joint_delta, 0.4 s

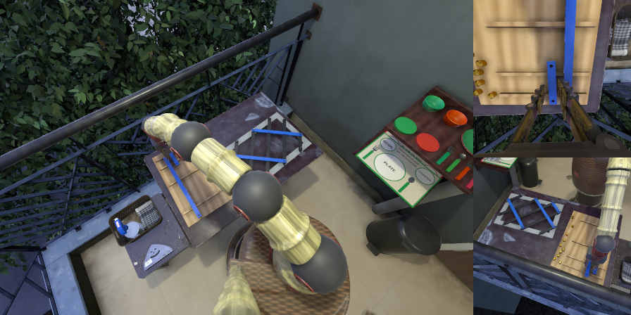R joints -53 64 21 48 0 47 12, 488 615 686, 0 0 -100, -67 75 0, 28. Torso joints 213. Base. Camera 39 207 1681, 42 4 -90, 10 -99 1

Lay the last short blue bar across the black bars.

R500509499495501497499499 B500500500
